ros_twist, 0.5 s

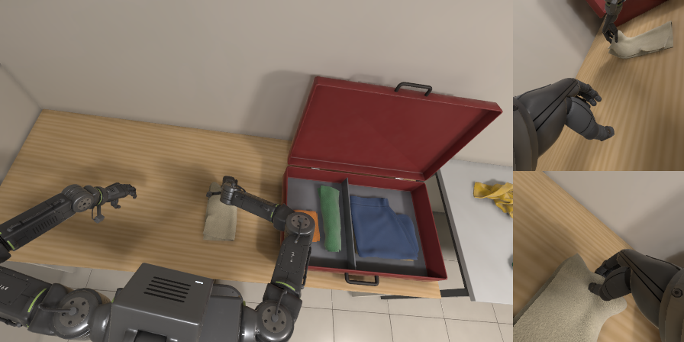R 574 -45 850, -3 11 -99, 100 0 -3, 5, tips 16 33 103, 18 51 106, 4 50 106, -11 44 103, -23 45 92. L 439 313 953, 0 0 -100, -74 67 0, 50, tips 12 -9 104, 18 -71 105, 3 -71 105, -11 -71 102, -22 -70 93. Base. Camera 112 -88 1965, 45 -7 -89, 7 -99 12

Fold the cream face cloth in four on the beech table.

right_twist: {linear: {x: -0.005, y: 0.001, z: 0.021}, angular: {x: -0.01, y: -0.04, z: 0.00}}
right_gripper: {position: 0.000}
right_thumb: {thumb_x: 0.000, thumb_y: 0.000, thumb_z: 0.000}
right_index: {index_x: 0.000, index_y: 0.000, index_z: 0.000}
right_middle: {middle_x: 0.000, middle_y: 0.000, middle_z: 0.000}
right_ring: {ring_x: 0.000, ring_y: 0.000, ring_z: 0.000}
right_little: {little_x: 0.000, little_y: 0.000, little_z: 0.000}
left_twist: {linear: {x: 0.000, y: 0.000, z: 0.000}, angular: {x: 0.00, y: 0.00, z: 0.00}}
left_gripper: {position: 0.050}
left_thumb: {thumb_x: 0.000, thumb_y: 0.000, thumb_z: 0.000}
left_index: {index_x: 0.000, index_y: 0.000, index_z: 0.000}
left_middle: {middle_x: 0.000, middle_y: 0.000, middle_z: 0.000}
left_ring: {ring_x: 0.000, ring_y: 0.000, ring_z: 0.000}
left_little: {little_x: 0.000, little_y: 0.000, little_z: 0.000}
cmd_vel: {linear: {x: 0.000, y: 0.000}, angular: {z: 0.000}}
